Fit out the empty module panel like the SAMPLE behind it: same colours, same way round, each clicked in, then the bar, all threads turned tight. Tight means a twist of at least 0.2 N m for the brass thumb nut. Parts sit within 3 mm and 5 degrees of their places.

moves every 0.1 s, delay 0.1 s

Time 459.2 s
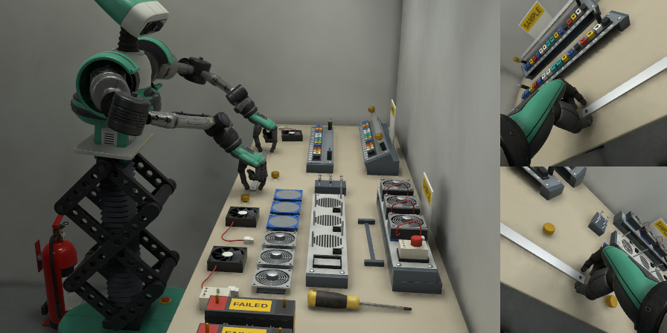C518 R501661691501600500599499489012t515528624i515567626m507543574r490541566l479539560e422590630 L513661789501600500401501512012t515472624i515433626m507456574r490459566l478461559e447601868

Ri501493499 L499504501500500501500i501508499
R498504500t500503500i501492499 Lt500496500i501508499
Rt500503500i500499500 L499503501t500496500i500502500
Rt501502499i501495498 Lt500494499i501507498m500500499
Rt501510497i502488496m500500497r500500498l500501498 Lt501487496i502514495m500500497r500500497l501499498
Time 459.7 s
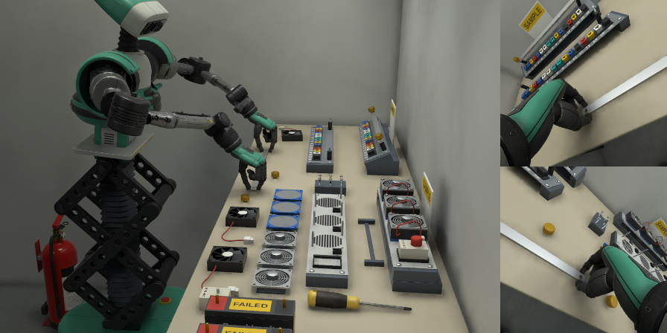C518 R501661691501600500599499489006t515532624i515562625m507544574r490541566l479539560e422590630 L512661790500600499401501512006t515468625i515438626m507456574r490459566l478461559e447601868

Rt502517494i503481493r500500497l501500497 Lt502481493i504521492
Rt502518494m500500497l501500497 Lm500500497r500500497l501499497
Rt502518494m500500497r500500497l501501498 Lt502481493i504521492m500500497r500500497
R500500500m500500497r500500497l501500498 L500500500m500500497l500500498
R500495500m500500497l500500498 L500495500m500500497r500500497l500500498
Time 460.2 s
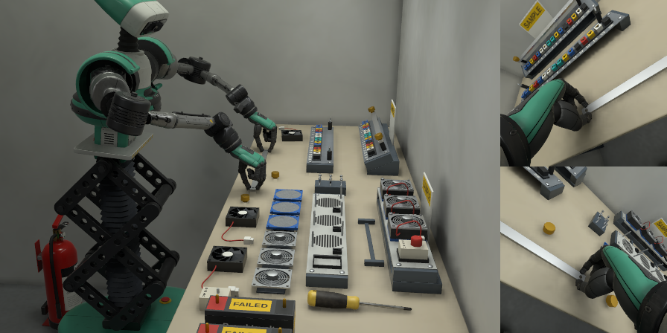C518 R500661691500600500599500489004t515533624i516560625m507544569r490540562l479540556e422590630 L512661790500600500401500512003t516467624i518440626m507456569r490459561l479460556e446601868

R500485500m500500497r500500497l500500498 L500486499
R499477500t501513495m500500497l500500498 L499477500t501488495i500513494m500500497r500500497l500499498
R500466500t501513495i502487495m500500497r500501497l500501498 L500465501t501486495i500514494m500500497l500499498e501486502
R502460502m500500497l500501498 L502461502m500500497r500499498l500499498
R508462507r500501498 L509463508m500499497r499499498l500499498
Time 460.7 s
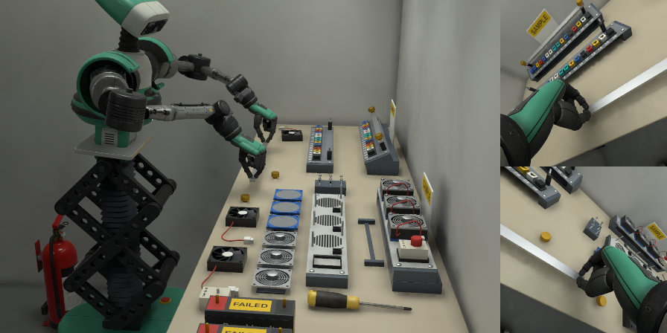C518 R501650691500600500599500489000t516537623i516555624m507544565r490541558l479540553e421587629 L513650790500600500401500512000t515463623i518446624m507456565r490459558l479459553e447598869

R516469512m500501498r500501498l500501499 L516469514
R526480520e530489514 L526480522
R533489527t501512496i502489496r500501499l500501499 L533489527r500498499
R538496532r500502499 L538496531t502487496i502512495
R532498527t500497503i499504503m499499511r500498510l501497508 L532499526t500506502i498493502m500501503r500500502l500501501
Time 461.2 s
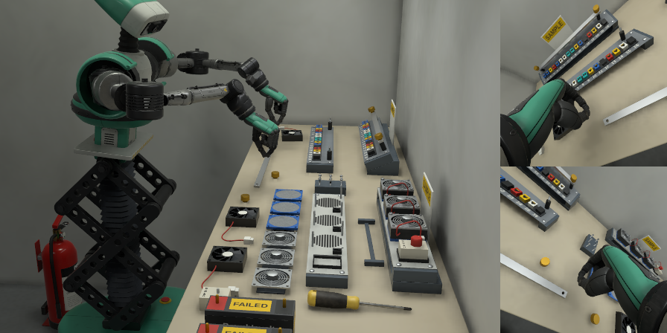C518 R515638702499600500599501489000t515541622i517551623m507545563r490542556l478542551e437582638 L527638801500600500401500512000t515459622i518450623m507455563r490457556l478458551e447593870

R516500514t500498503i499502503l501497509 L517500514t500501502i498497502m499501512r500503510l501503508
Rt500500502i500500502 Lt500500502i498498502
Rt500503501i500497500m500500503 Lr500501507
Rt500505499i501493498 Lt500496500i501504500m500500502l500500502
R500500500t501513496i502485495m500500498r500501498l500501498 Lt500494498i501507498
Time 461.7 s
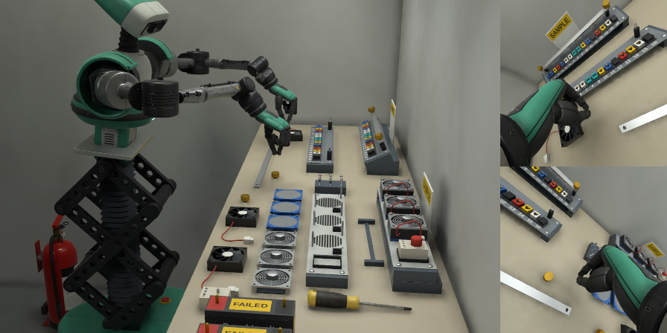C518 R519638706500600500599500489000t515540625i516552626m506544574r490540566l479539560e441582641 L531638805500600500401500512000t515460625i517446626m506456574r490460566l479461559e447593869

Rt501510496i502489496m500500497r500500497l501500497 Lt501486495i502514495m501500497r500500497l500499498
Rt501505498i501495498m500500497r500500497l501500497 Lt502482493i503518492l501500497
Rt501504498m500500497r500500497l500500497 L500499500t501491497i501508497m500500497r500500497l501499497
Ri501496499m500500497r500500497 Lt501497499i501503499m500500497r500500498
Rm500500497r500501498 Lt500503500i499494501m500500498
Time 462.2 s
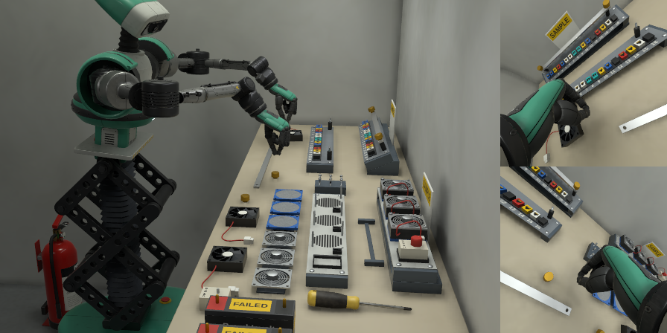C518 R519638706500600500599500489000t515540624i517552626m506544570r490540562l479539556e441582641 L532638805500600500401500512000t515458624i517448626m506456571r490460563l479460556e447593869

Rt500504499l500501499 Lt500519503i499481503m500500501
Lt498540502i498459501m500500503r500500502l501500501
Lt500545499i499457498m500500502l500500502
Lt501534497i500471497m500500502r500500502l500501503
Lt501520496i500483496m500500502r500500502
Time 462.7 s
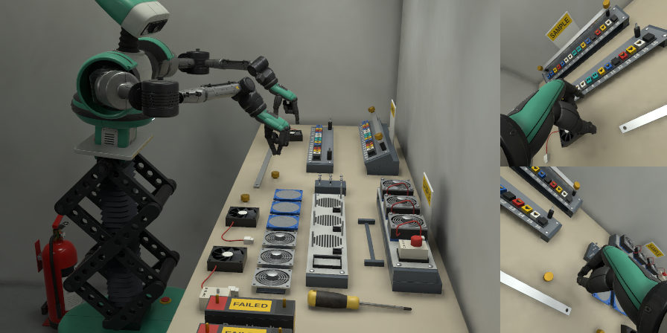C518 R519638706500600500599500489000t515540624i517551626m506544568r490541561l479540555e441582641 L532638805500600500401500512059t514503625i515402626m506456572r490460564l479460558e447593869

Lr500500502
Rt501504498 Lt500504499i500496499l500500501
Ri500497499
Rt500498500i499506501m500500501
Rt500484503i498523504m500500502r500500501l500500501
Rt499464502i498543501m500500504r500500502l500500502
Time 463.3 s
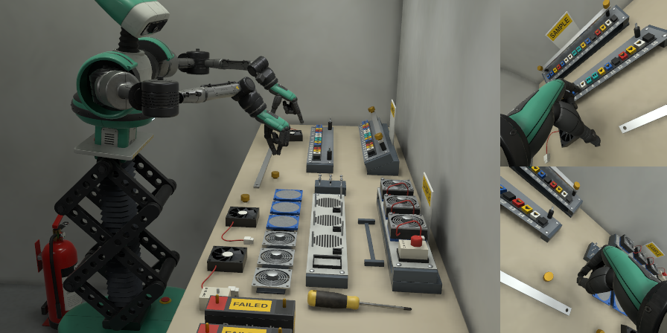C518 R519638706500600500599500489000t515539624i517551626m506544568r490541561l479540555e441582641 L532638805500600500401500512072t515513623i515395624m506456574r490460566l479461560e447593869

Rt500456500i499545499m500500505r500499504
Rt501466497i500536495m500499503r500499504l500500502
Rt501480496i500521495m500500502
Rt500490497m500500501l500500502
Ri500503499l501499502
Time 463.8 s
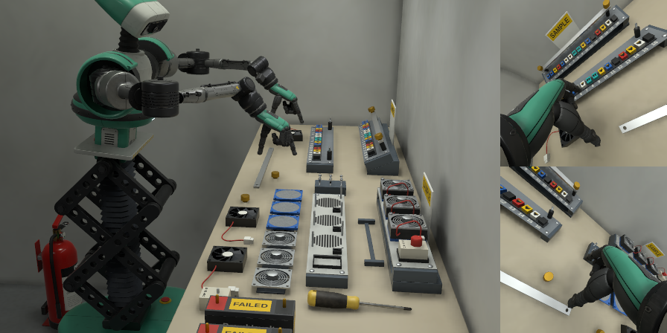C518 R519638706500600500599500489068t515491624i515605624m506543573r490540565l478540557e441582641 L532638805500600500401500512072t515513623i515395624m506456574r490460566l479461560e447593869

hold
Rt500500501i500499500
R499500500t500512502i500494502 L499500499t500494502i500510502
R497502499t501517502i500489502 L497502498t500489502i500516501
R495504497t501514501i500485500 L495504497t500488501i500515497
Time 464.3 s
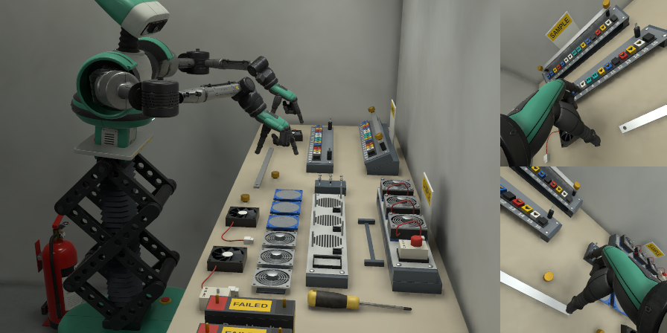C518 R519638706500600500599500489066t515492624i515603625m506543574r490540566l479539559e441582641 L531638804500600500401500512066t515510624i515400625m506456574r490460566l479461560e447594869

R492506495t500508500i500487496 L493506496t500489500i500511491
R490508494500501500500i500490490 L491508494500501500500t500492496i501511484
R488509494i501489483 L490509493t500491490i501511486
R488510494500501500500t500499497i501489486 L490510494t501488483i501510492
R488510494t500504494i501490493 L490510494t501490486i501509498
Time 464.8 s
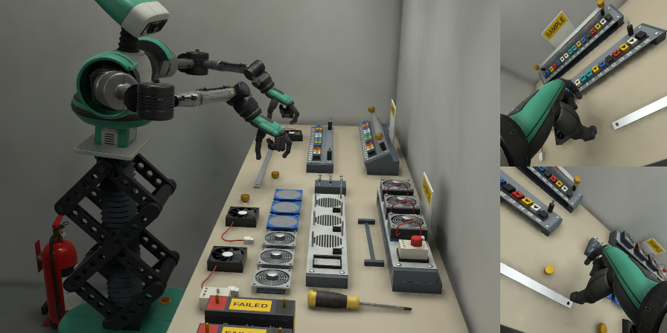C518 R514642703500600500599500488042t515504624i516579612m506543574r490540566l479539559e437584638 L527642802500600500401500513037t515492619i516423609m506456574r490460566l479461560e446595870

R488510494500501500500t501510486i501492498 L490510494t501489491i501504500
R488509494t501511484 L489509493500501500500t500495499i500501499
R488509493t500509488i500497500 L489510493t500496498i501506498m500500499r500500499l500500499
R489510493500501500500t501509494 L490510493t500497499i500502500m499500500r499500500l500501500
R489510494t500504499i500499500 L490509494r500500501l501500500
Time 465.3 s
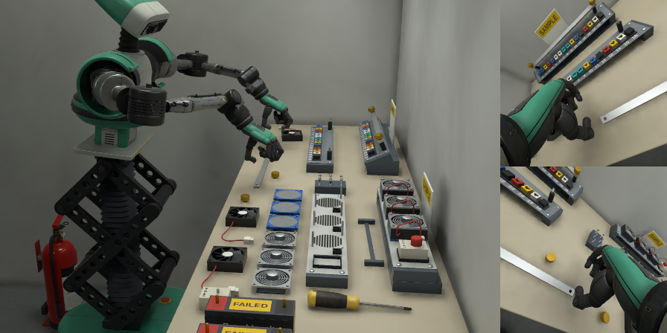C518 R508648700500600500599500487024t516517608i517570608m506543574r490540566l479539559e431586634 L522648798500600500401500514020t516479607i517432607m506456574r490460566l479461559e445596870

R489509495t500501499i501496499m500500499 L490509494t501497500m500500501r500500501l500500501
R491507496i500499500m500500501 L492507495500501500500t500498499i500502499r501500500l500499500
R494505497t501503499i500501500 L495505496t500495498i501507497m501500497r500500497l500500498
R496503498t501504500m500500501 L497503498t500499500i500499500m501500500r500500499l501500500
Rt500502500i500501500 Lm500500501r500500501
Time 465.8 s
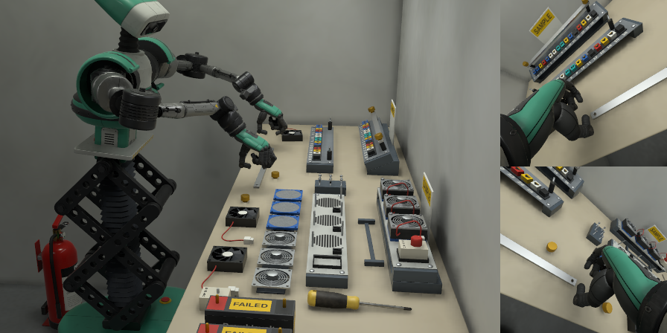C518 R503651698500600500599500486019t517522606i517569607m506543575r490540566l479539559e428588633 L518651796500600500401500515013t517474605i518435606m507456573r490460565l479461559e444597871

Rt500503499i501495499m500500498r500500499l500500499 Ll500500501
Rt500501500i500500501m500501500r500500501l500500501 Lr500500501
Ri499501500l500500501
R500502500i499503500m500500501 L500502500
R501506500i500501500 L500506500
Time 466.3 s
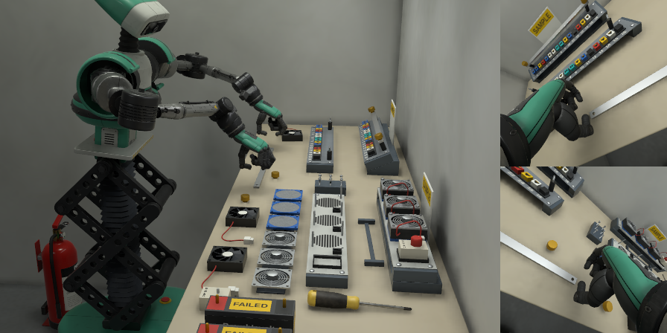C518 R503652698500600500599500486017t517524606i517568608m506544574r491540566l479539560e428588632 L518651796500600500401500515016t517475606i517430608m506456575r490460566l479461560e444597871

R501512500 L500512500
R501518500e505504504 L500518501
R501522500e505504503 L500521501
R502521500 L500521501
R501518500 L500518501
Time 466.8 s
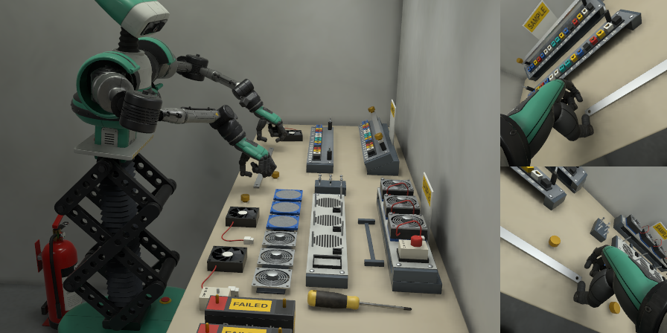C518 R504660698500600500599500486017t517524606i517569608m506543575r490540567l479539560e430590634 L517660796500600500401500515017t517475606i517430608m506456575r490460566l479461560e444600870

R500514500 L501514501
R500510500 L500510500
R500506500 L500506500
R500503500 L500503500
hold
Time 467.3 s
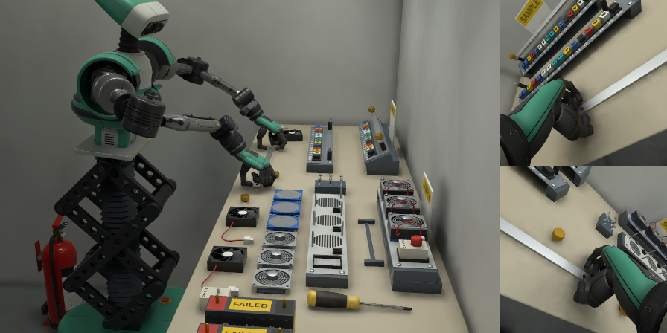C518 R504666698500600500599500486017t517524606i517569607m506543575r490540567l479539560e431592634 L518666796500600500401500515017t517475606i517430608m506456575r490460566l479461560e444602869

hold
Rt500503500i500497500 Lt500497500i500503500
R499502500t500505500i500495500 Lt501495500i501505500
hold
Rt501503500i501496500 Li500505500
R500501500i501496500 L500500500t500499500i500505500
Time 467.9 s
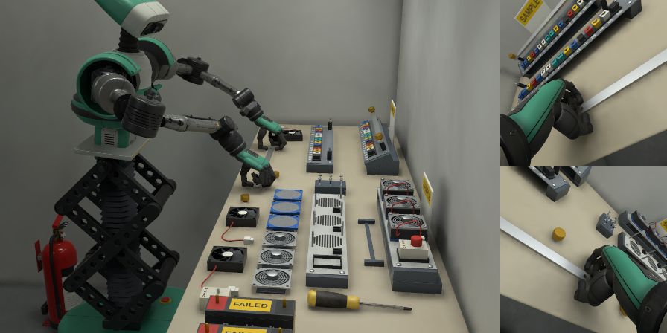C518 R504666698500600500599500486011t517528606i518565607m506543574r490540567l479539560e431592634 L518666796500600500401500515010t518471606i518435608m506456575r490460566l479461560e444602869

Rt501502501i501496501 Lt500499500i500505500
R500501500t500503501i500496501 Lt500498500i501505500
Rt500504500i500496500 L500501500t500499500i500500501
Rt500501499i500498499r500500499 Lt500496498i501504498m500500498r500500499l500500499
Rt501507496i501493496m500500497r500500498l500500498 Lt501490495i502509495m500500497r500500497l500500497
Rt501512494i502488493r500500497 Lt502486493i503514492m500500497l501500497
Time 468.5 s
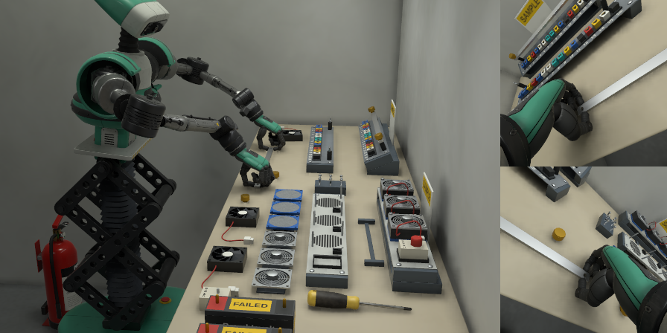C518 R504666698500600500599500486006t517531606i518560607m506543574r490540566l479539560e431592634 L518666797500600500401500515006t518469606i518439608m506456574r490460566l479461559e444602869

Rt502514494i503487493m500500497r500500497l501500497 Lt501487493m500500497r500500497
Rt502515493i503485492m500500497r500500497 L500502499t501485493i501515492m500500497r500500497l501499497
Rm500500497r500500497l501500497 Lm500500497r500500497
Rm500500497r500500497 Lm500500497r500500497
L500502501501500500500t503485492m500500497r500500497l500500498
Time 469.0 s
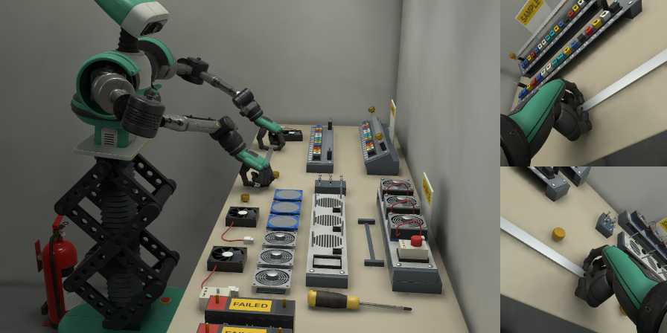C518 R504666698501600500599499486005t518532606i520560608m506543569r491540562l479539556e431592634 L518666796500600499401500515005t517468607i518439608m506456569r490460561l479460555e444602869

Rm500500497r499500497l500500498
Lm500500497r500499497l500500498
hold
R500500499m500500497r500501498l500501498 L500500501
R500497499 L500497501m500499498r499499499l500499499
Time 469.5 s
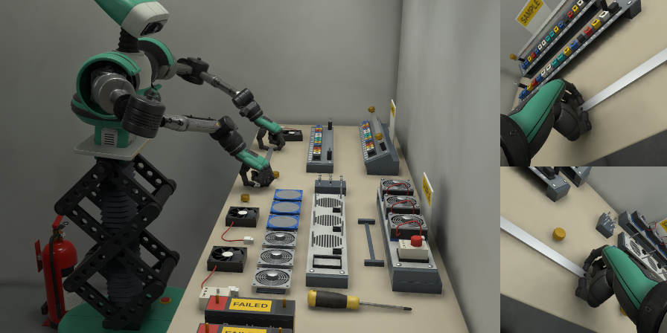C518 R504666698501600500599500486005t517532606i520560608m506543566r490539558l479540553e431592634 L518666796501600500401501515005t517468607i518439608m506456565r491459557l479460552e444602869

R500493500 L500493501
R500490500m500501499r500502499l500501499 L500490501
R499489499 L500489500r500498499l500499499
R499490499 L500490500
R500490499 L500490500
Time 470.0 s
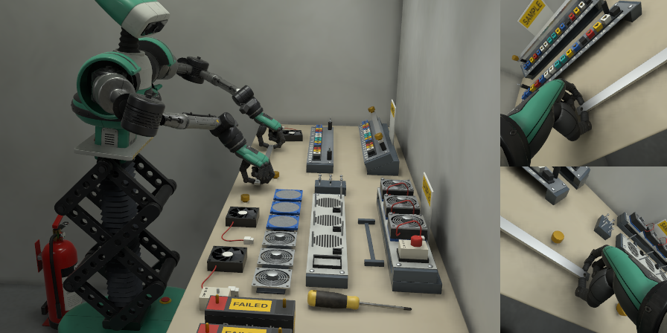C518 R504662698500600500599500486005t518532607i520560608m506544563r490542556l478541551e430591634 L518662796500600500401500515005t517468607i518440608m506455563r490458556l478458551e444601870

R500490500m500501500r499501499 L500490500
R500490500 L500490501
R500491500 L500491501
R500494500 L500494500
L500497500
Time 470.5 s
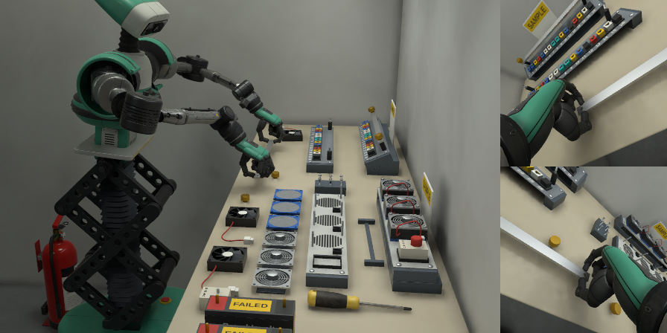C518 R504658698500600500599500486006t518532607i520560608m506545563r490542556l478541551e429590633 L518658796500600500401500515005t517468607i518440608m506455563r490457556l478458551e444599870

hold
hold
R499493500 L500494500
R499486500 L500486500
R501476500 L500476501
